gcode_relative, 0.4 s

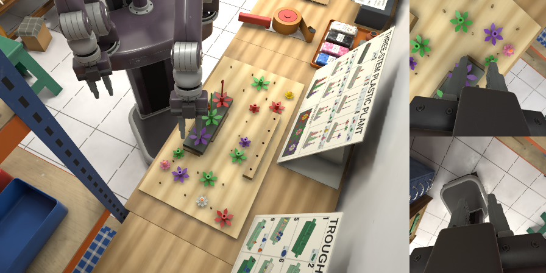R 270 -240 134, 14 -3 -99, -19 -98 0, 32. L 523 -61 139, 34 -16 -93, -43 -90 0, 32. Camera 937 -208 873, -46 21 -87, 43 90 -1

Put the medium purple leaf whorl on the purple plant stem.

T1 G91 G1 X0.2 Y-0.3 Z-0.1
T2 G91 G1 X32.9 Y-44.8 Z-51.3 A2.4 B4.8 C-8.8 S32.3
